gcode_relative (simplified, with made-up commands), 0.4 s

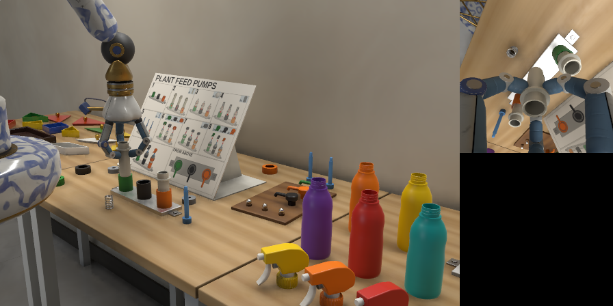R 404 37 112, 0 1 -100, 99 12 0, 21, tips 0 -20 132, 15 9 132, -15 8 131. Base. Camera -211 -952 435, 67 69 -27, 71 -70 -1

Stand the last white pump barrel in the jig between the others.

G91 G1 X21.9 Y-25.6 Z-3.9 A0.3 B0.2 C-5.1 S5.7
M100 (thumb) 0.0 -0.9 0.7
M100 (index) 1.8 0.8 1.6
M100 (middle) -0.9 0.5 1.0
